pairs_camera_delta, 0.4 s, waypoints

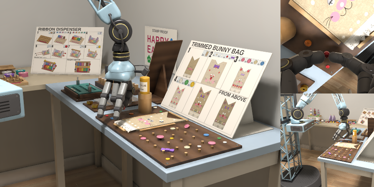R -63 51 1321, 2 97 24, -40 23 -89, 7, tips 0 -17 157, 30 111 167, 0 13 160, -30 113 166. Base. Camera 426, 0 -97 -26

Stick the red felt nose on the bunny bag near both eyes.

position x=+67 y=+16 z=-51 rotation rx=-0.1 ry=-22.5 rz=-5.4 grip=-7 thumb thumb_x=+0 thumb_y=+2 thumb_z=-1 index index_x=+0 index_y=+0 index_z=+0 middle middle_x=+0 middle_y=-2 middle_z=-2 ring ring_x=+0 ring_y=-2 ring_z=+1 | base forward=+0 left=+0 turn_left=+0.0
